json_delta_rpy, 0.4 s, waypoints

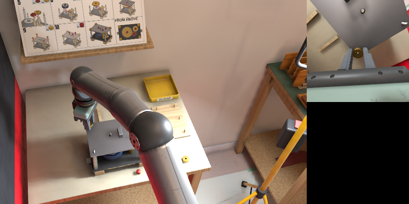R 660 -4 155, 0 0 -100, -66 76 0, 24. Base. Camera -40 268 1100, 52 -41 -74, -56 -82 6

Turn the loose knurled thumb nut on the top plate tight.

{"arm": {"position": {"x": 0.1, "y": 1.4, "z": -1.3}, "rotation": {"roll": 0.0, "pitch": 0.0, "yaw": -22.7}, "grip": 0.32}}
